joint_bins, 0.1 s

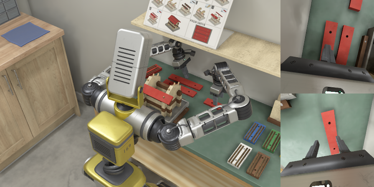R joints 111 39 -111 88 -78 81 -45, 513 -208 77, 9 -2 -100, 100 1 9, 56. L joints 93 7 -98 32 -58 78 -68, 617 45 49, 0 -43 -90, -100 0 0, 0. Torso joints 327. Base. Camera -650 -665 1198, 57 48 -66, 62 -79 -4

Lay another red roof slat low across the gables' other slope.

125 126 129 116 132 131 120 130 127 135 133 135 132 125 126 25 128 128 128 128
